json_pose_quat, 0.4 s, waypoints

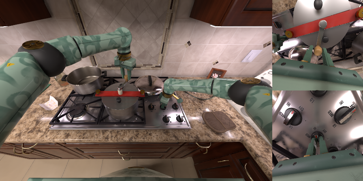R 513 -202 35, 0 1 -100, -86 51 0, 13. L 562 60 263, 0 0 -100, 48 88 0, 31. Base. Head 0 45. Camera 111 1 596, 71 0 -71, 0 -100 0
{"right": {"position": [0.513, -0.202, 0.035], "rotation": [0.001, -0.494, 0.869, 0.002], "gripper": 0.013}, "left": {"position": [0.562, 0.060, 0.263], "rotation": [0.002, -0.249, -0.968, 0.001], "gripper": 0.031}, "base": [0.000, 0.000, 0.000], "head": [0.001, 0.785]}

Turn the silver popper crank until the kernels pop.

{"right": {"position": [0.514, -0.204, 0.036], "rotation": [0.000, -0.493, 0.870, 0.001], "gripper": 0.000}, "left": {"position": [0.510, 0.021, 0.262], "rotation": [0.001, -0.629, -0.777, 0.002]}}
